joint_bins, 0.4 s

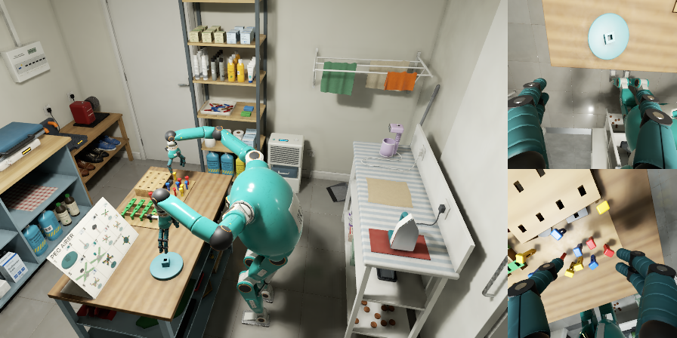R joints 113 63 -80 69 -78 94 -35, 605 -282 988, -1 -1 -100, -41 -91 1, 78, tips 0 -52 146, 12 43 147, -12 43 147. L joints 69 126 -24 112 -52 102 -66, 321 420 1130, 0 0 -100, 0 -100 0, 126, tips 0 75 145, 12 -74 147, -12 -74 147. Torso joints 422. Base. Camera -258 1311 2201, 17 -80 -58, -98 -20 -2

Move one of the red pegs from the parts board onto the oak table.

120 128 134 131 123 126 30 97 128 137 128 128 120 128 128 120 128 128 128 128 128 128 128 128 255 128 128 128 128 128 128 128 128 128 128 128 128 128
